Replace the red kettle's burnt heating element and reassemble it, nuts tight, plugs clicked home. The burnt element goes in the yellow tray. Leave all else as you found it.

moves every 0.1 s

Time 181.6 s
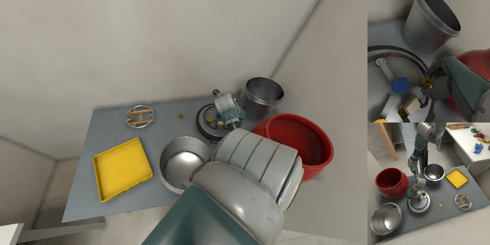C557 R569658354500600500589500545020t516531624i523565625m506565625r490540564l479539558e567628264 E452556

R501499499500445500500i499490497m500490496r500500497l501500497
R501499499500444501500r500500497e553458471
R501500500500444501500l501501498
R501500500501447501500t500518494i499491498r500500497l500500498
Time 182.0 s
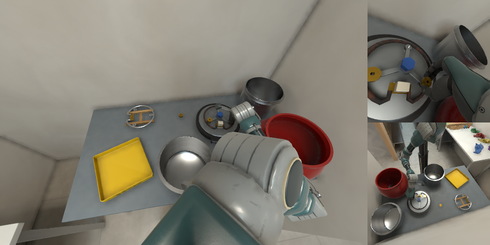C557 R569658355501600499532501595019t516531624i524565625m507565625r490540561l479540555e587613253 E452556

R501499500501466501500
Rt499519494r500501497l500500498
R499499500501498500500
hold
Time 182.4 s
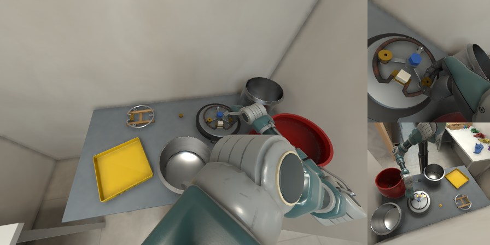C557 R569658354500600500502500600019t516531624i524564625m507565625r491541557l479540553e595603252 E452556

Rt499516495i498493498m499492497r499501499l500501499
R500500500t499510497i499496499m499495498
R500500500500501500500t500503499i500499499m500498499r500500499
R500500500499503500500t500499500i501500500m501500500r501499501l500499501
R500500500499510500500i500501500m501501500
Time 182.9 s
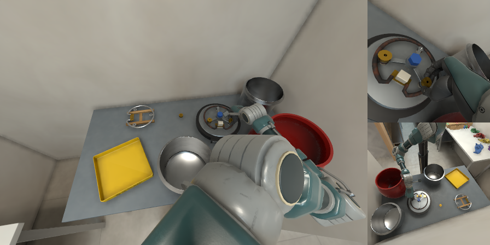C557 R569658355500600500504500600022t516529624i524565625m507566625r490541557l478541552e595604252 E452556

R499500500500519500500t500499500i500502500m500502500
R498500499500534499500t500498500i500503500m500503500e469536504
R497499500500548499500t500495500i500505500m500505500r500500501l501500501
R497499500500555499500t499495500i499505500m500503500r499500503l501499504
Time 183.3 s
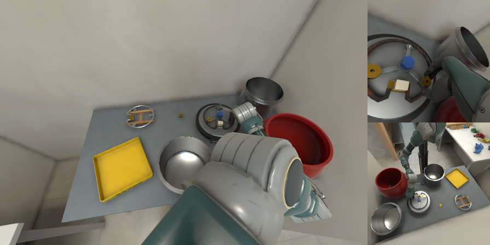C557 R569658355500600500546500589028t516526624i525569625m507569625r491540558l478540553e583617254 E452556

R497499500500556500500t499503500i499498500m499497500r499500508l500499507e449538534
R498499500500556499500
R499498500500553499500m500495500l500500503
R499499500500534499500t500504500i500496500m500495500
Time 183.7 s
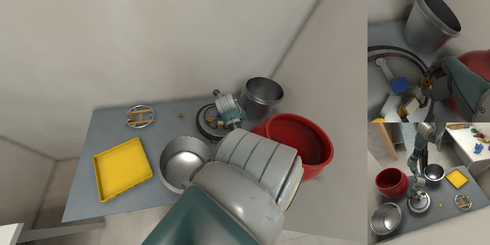C557 R569658354500600500595500531024t515528624i524567625m506566625r490540566l478539560e563630267 E452556

R499499499499511499500t500499500i500496500
R500500499499492500500i500496500m500500499e510495497
R500500499500480500500t501507498i500498499m500497498l500500499
R500500499500465500500t502515496i499495498m500493497r500500497l501500497
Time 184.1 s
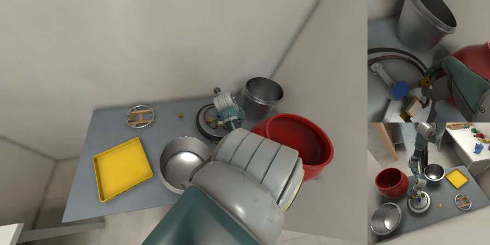C557 R569658354500600500595500533022t515528624i524565625m506565625r490540566l478539560e564630267 E452556

R499500499500452500500t501516496i499494498e543478467
R500500499500446500500t501513496r500500497l501501497
R500500500500444501500t501514496i499493498m499493498r500500497l501501497e553458471
R500500500500444501500t501516495i499492497m499492497
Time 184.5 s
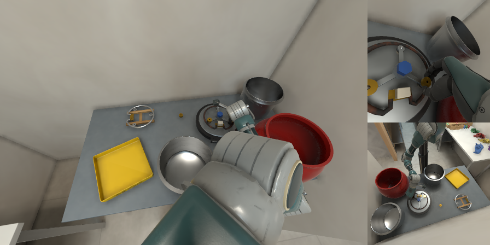C557 R569658355501600499550500587020t515530624i524566625m506564624r490540562l479540556e582618255 E452556

R500500500501448501500t501518494i499490497m500491497r500500497l500500498
R500500500501467501500t501519494r500501497l500500498
R499499500501487501500l500500498
R499500500500498500500r500501497l500501498
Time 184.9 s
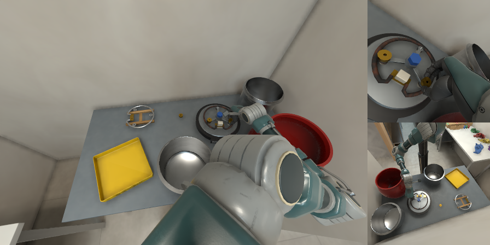C557 R569658355500600500502500600019t516530624i524565625m507563624r490541558l479540553e595603252 E452556

Rt500513496i499494499m499495498
Rt500510497i499496499m500496498
R499500500500501500500t500503499i500498499m500498499r500500501l500500501
R499500500500503500500t500499500i500500499m501500500l500499501
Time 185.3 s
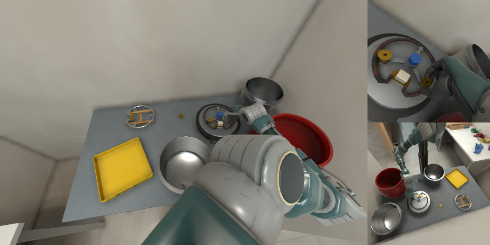C557 R569658355500600500503500600021t515529624i524566625m507564624r490541557l478541552e595603252 E452556

R498500499500510500500t500499500i500501500m500501500
R498500499500519500500t500499500i500502500m500502500
R498500499500535500500t500498500i500503500m500502500e469536505
R498500500500548500500t500495500i500505500m500505500r500500501l501500501
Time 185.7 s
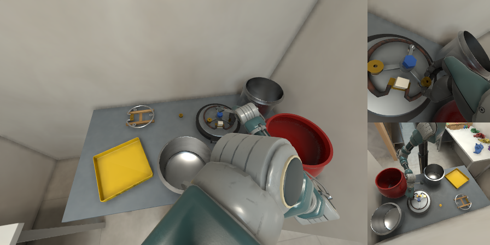C557 R569658354500600500538500593026t515527624i524568624m507567625r490541558l478540553e588612252 E452556

R497499500500555499500t500495500m500505500r500498503
R497499500500556499500t500503501i500499501m500498501r500499508l500499507
R498499500500556499500i500492501l500499506e450530541
R499499500499553499500t500505500i500491500
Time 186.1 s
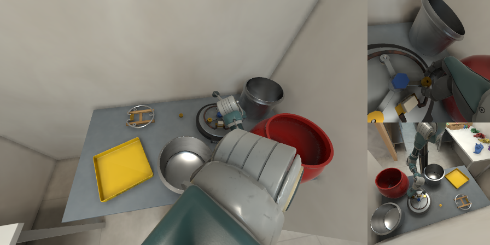C557 R569658354500600501588500548026t515527625i524568626m507567626r490540565l479539558e568628263 E452556

R499499500499534499500t500504500
R499499499499511499500t500506498i499498499m499496498
R500499498500492500500t501513496i498495498m499492497r500500497l500501498
R500499498500480500500t502520493i498491497m499489495l501500497
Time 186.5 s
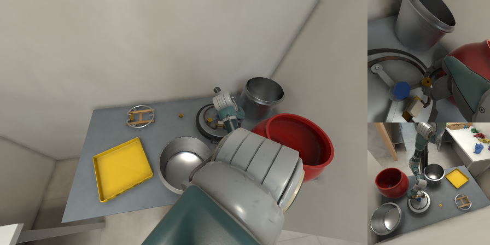C557 R569658354500600500596500528020t516531624i524565625m506566625r490540564l478539558e561631269 E452556

R500499498500465500500t502520493i498490497m500488496r500500497l501501497e534485474
R501500499500452500500t500519494r500500497l501501498
R501500499500445500500i499490497l500500498
R501500499500443500500r500500497l500500498e554458471
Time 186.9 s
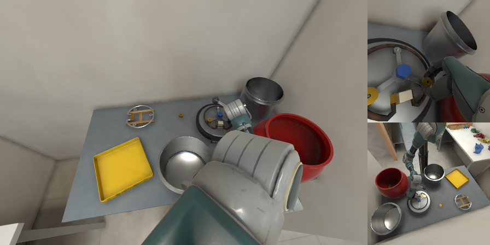C557 R569658355501600500559500581019t516531624i524564625m506565625r491540561l479540555e576623257 E452556

R501500499500443500500m499490496r500500497l500500498
R501500499500447501500
R501499500501465501500t499520493r499501497l500501498
hold
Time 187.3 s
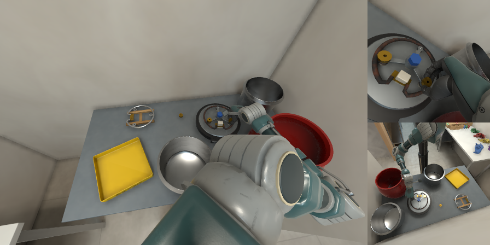C557 R569658354500600500503500600019t517531624i524564625m506565625r490541558l479540552e595604252 E452556

hold
Rt498519493r500501499l500501499
R500500500t498515495i499493498m500493497
Rt499505498i500498499m500497499
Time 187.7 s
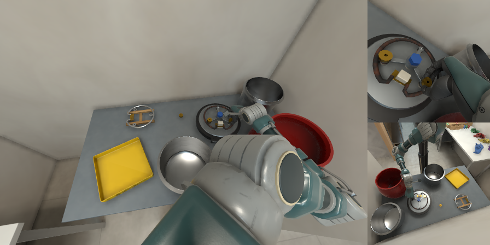C557 R569658354500600500503500600019t516531624i524564625m506565625r490542557l478542551e595603252 E452556

R500500500500503499500t500499500i500501500m500501500r500499500l500499501
R500500500500510499500t500499500i500501500m500501500
R499500500500519500500t500499500i500502500m500502500
R498500499500534500500t500498500i500502500m500503500
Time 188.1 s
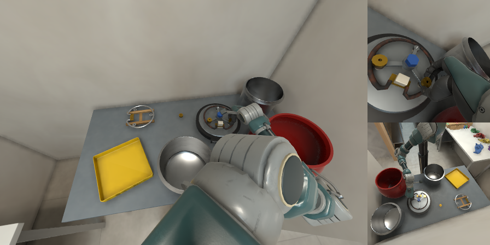C557 R569658355500600500521500598024t517528624i525567625m506567625r490541557l478541552e592608252 E452556

R498500500500547500500t500494500i500505500m500505500r500500502l501500501e457544514
R497499500500555499500t499494500i499506500m500503500r500500504
R498498500500557499500t498503500i499498500m501497500r500500509l501499507
R498499500500557499500i499496500m501495500e450530541
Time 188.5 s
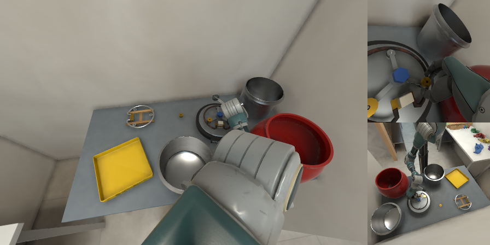C557 R569658354500600501583500556028t515526624i524569625m506569625r490540563l479540557e572625259 E452556

R498499500499552500500m500495500l500499505
R499499500499533499500t500504500i500496500m500495500r500500501
R499499499499511499500t501500500i500496500
R500499499500492499500t501503499i500499500m500498499
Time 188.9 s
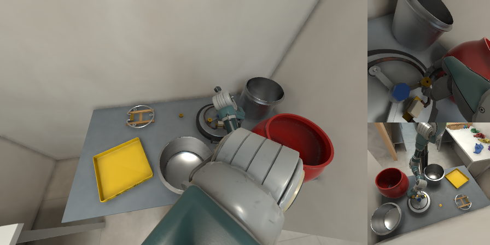C557 R569658354501600500598500522022t515528625i524566626m506565626r490540566l479539560e561631270 E452556

R500500499500480500500t501511497i499497499m500495497r500500498l500500498
R500500499500465500500t502519494i499493498m499491496r500500497l501500497e532486474
R500500499500453500500t501520493i499491497m500491496r500500497
R500499499500446501500t501520493i499490497m500490496r500500497l501501497e552466466
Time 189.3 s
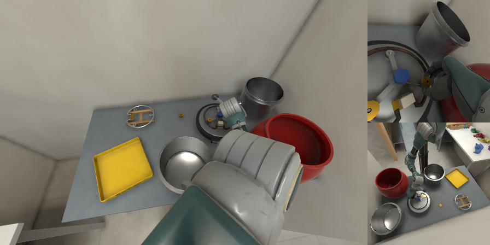C557 R569658354501600500573500568019t516531624i524566625m506564625r490540563l479539557e572626260 E452556

R501500500500444501500t501519494r500500497
R500500500500443501500r500500497l500500498
R500499500501447501500r500500497l500500498
R500499500501466501500
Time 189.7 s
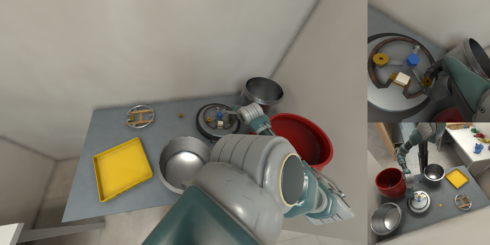C557 R569658354500600500507500600019t516531624i524566625m506564625r490540559l479540554e592607252 E452556

Rm499491497r500501497l500501498
hold
hold
R498500500500501500500t500515495i499493498m500493497l500501499
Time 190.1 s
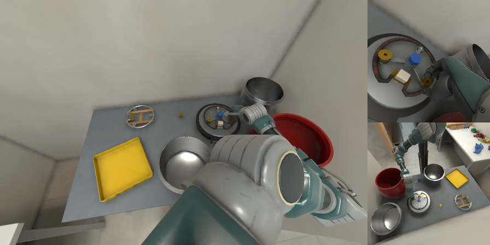C557 R569658354500600500502500600019t516531624i524566625m505563625r490541557l479541552e595603252 E452556

R498500500500503500500t500505498i500498499m500498499l501500500
R498500500500510500500t500499500i500501500m500501500r500500501l500500501
R498500500500519499500i500501500m500501500l500499501
R498500499500534499500t501499500i500502500m500502500e470535505
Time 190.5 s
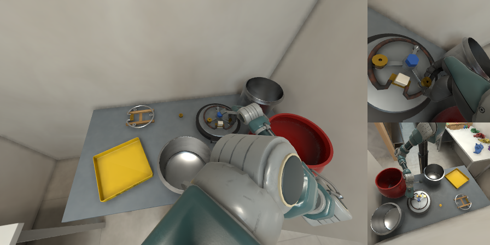C557 R569658354500600500521500598023t515528624i524567625m505565625r490541558l478540553e591608251 E452556

R498500500500548500500t501498500i500503500m500502500
R498499500500555500500t501495500i500505500m500505500r500500501l500500501
R497499500500557499500t499502500i500499500m501501500r500499508l501499507
R498499500499557499500i500497500e449530541
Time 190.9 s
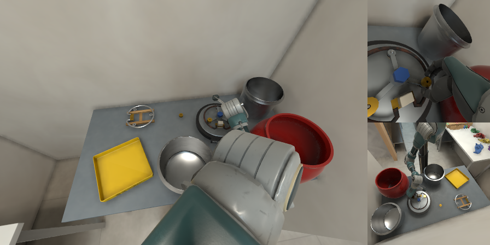C557 R569658354500600501583500556027t515527624i524569625m506569625r490540563l479539557e573625259 E452556

R498499500499553499500m501500500
R499499499499534499500t500503500i500497500m500501500
R499500499500512499500i500496500
R501500498500493500500t501503499i500499500m500497499
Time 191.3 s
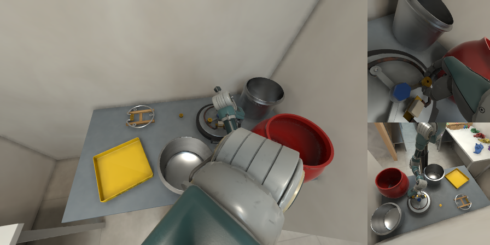C557 R569658354500600500598500522023t515530624i524567625m506569625r490540566l479539560e560631269 E452556

R501500498500480500500t501509497i499496499m500494498r500500497l500500498
R501500498500465500500t501507498i499497499m500495499e534485474
R501500499500452500500t499509498i499496499m500496499r500500497l501500497
R501500499500445500500t499511497i499495499m500495499r500500497
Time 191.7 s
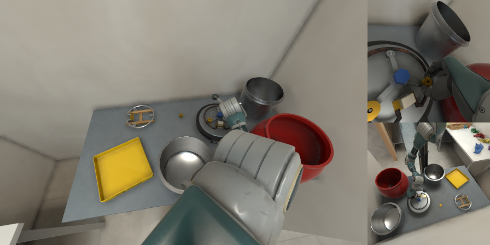C557 R569658354500600500573500568020t516531624i524566625m506567625r490540563l479539557e572626260 E452556

R501500499500444500500t499513496m500495498l501500497e554458471
R501500499500443500500t499515495i499494498m500494498r500500497
R501500500500447501500t499517495i499493498m500493498r500500497l500500498
R501499500501466501500t499518494i499492498l500500498
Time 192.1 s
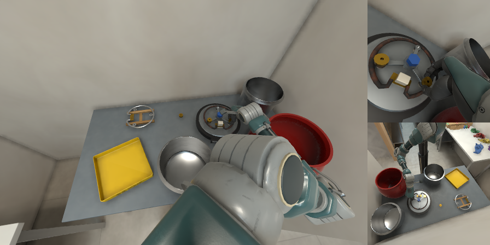C557 R569658355501600499508501600019t516532624i523566625m507566624r491540559l479539554e593607253 E452556

R500499500501486501500m499491498r499501498l500500498
Ri499491498m499491497r499501498l500501498
R500500501
Rt499511496i499495498m500495498
R500500500500501499500t499504499i500499500m500498500
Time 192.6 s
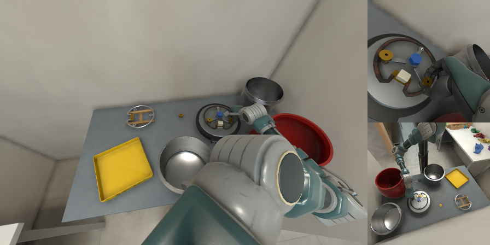C557 R569658354500600500502500600019t516531624i524565625m506566625r490541557l479540552e596603252 E452556

R500500501500503499500t500499500i500501500m500501500r500500501l500499501
R500500500500510500500i500502500m500502500
R500500500500520500500t500499500i500502500m500502500
R499500500500535500500t500499500i500503500m500503500
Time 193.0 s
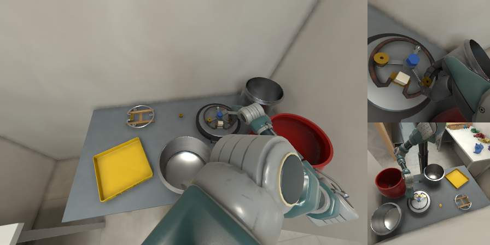C557 R569658354500600500516500599024t517529624i524568625m506568625r490540558l478539553e592607252 E452556

R498500500500547499500t500497500i500504500m500504500
R497499500500554499500i500502500m500502500e450544524
R496499500500556499500t498502500i500498500m500497500r500500508l501500507
R498499500500557499500i500496500e450531541
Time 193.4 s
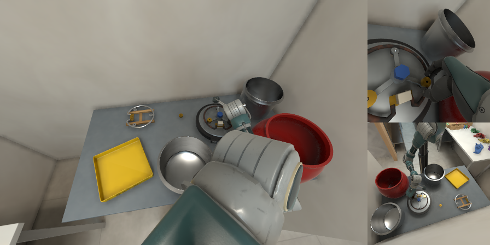C557 R569658354500600500576500565028t516527624i524570625m506570625r490540560l479539555e573625259 E452556

R498499500500553500500t499504500i500496500m500496500
R499499500500534499500i500496500m501496500
R499499499499511499500t501499500i500496500m501496500
R500499499499492499500t501502500i500499500m500499500
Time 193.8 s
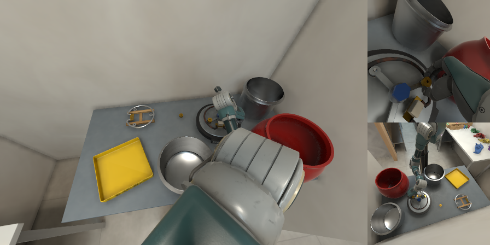C557 R569658354501600500598499521022t514529624i524566625m507566625r490541566l479539560e561631269 E452556

R500500499500480500500t502511497i499496499m499496498r500500498l500500498
R500500499500465500500t502520494i499492498m499493497r500500497e533485474
R500500499500453500500t502521493i499491497m500492497r500500497l501500497
R501500499500446501500t501520493i499489497m500492497r500500497e552466466
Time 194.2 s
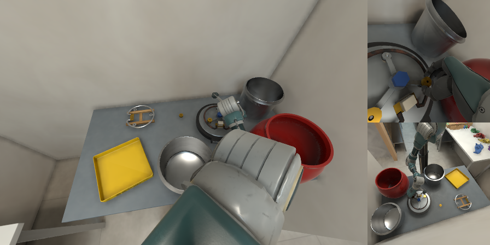C557 R569658354501600499579500561019t515531624i524566625m506564625r490540563l479539558e572626261 E452556

R501500500500444501500m500492497r500500497l501501497
R500500500500443501500i498489497r500500497
R500500500501447501500r500500497l500500498e551445492
R500499500501466501500r500501497l500500498
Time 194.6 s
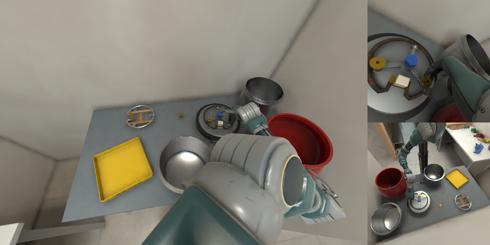C557 R569658355501600499514500599019t515531624i524566625m506564624r490540560l479540554e593607252 E452556

hold
R499500500500498500500r500501498l500501498
hold
Rt500515496i499492498m500494498
